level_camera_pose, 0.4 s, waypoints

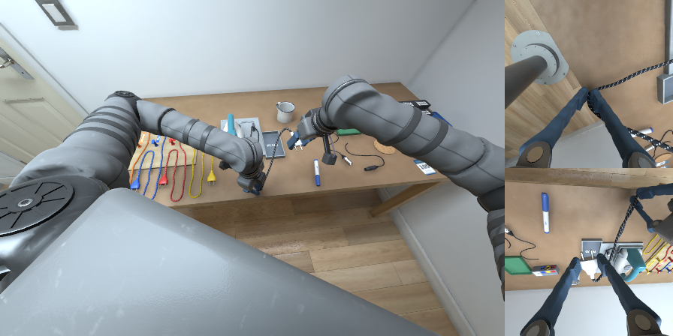R 153 424 390, -14 90 41, -95 0 -31, 33. L 17 588 295, 16 98 9, 47 -15 87, 5. Camera 1415, 0 83 56, 100 0 0
R538606348486590541405500469033 L504647324516598509547485587005

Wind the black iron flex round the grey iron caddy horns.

R552610341484588544407501464000 L515649325515599508536487593000
